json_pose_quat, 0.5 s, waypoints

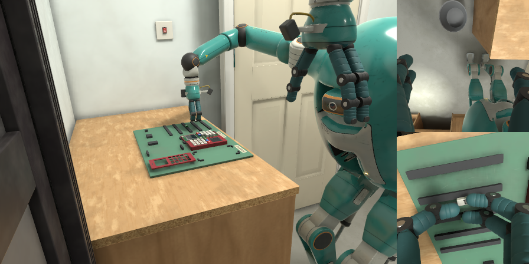R 447 -430 35, 1 6 -100, 9 99 6, 5, tips 0 -13 130, 12 12 132, -12 6 129. L 413 217 243, 0 0 -100, 0 -100 0, 126, tips 0 75 145, 12 -74 147, -12 -74 147. Base. Camera 735 570 354, -27 -90 -33, -95 31 -5
{"right": {"position": [0.447, -0.430, 0.035], "rotation": [0.002, 0.043, 0.999, 0.031], "gripper": 0.005, "thumb": [0.000, -0.013, 0.130], "index": [0.012, 0.012, 0.132], "middle": [-0.012, 0.006, 0.129]}, "left": {"position": [0.413, 0.217, 0.243], "rotation": [0.001, 1.000, 0.000, 0.000], "gripper": 0.126, "thumb": [0.000, 0.075, 0.145], "index": [0.012, -0.074, 0.147], "middle": [-0.012, -0.074, 0.147]}, "base": [0.000, 0.000, 0.000]}

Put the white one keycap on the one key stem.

{"right": {"position": [0.457, -0.336, 0.047], "gripper": 0.000, "thumb": [0.000, -0.009, 0.128], "index": [0.012, 0.008, 0.129]}, "left": {"position": [0.414, 0.217, 0.243]}}
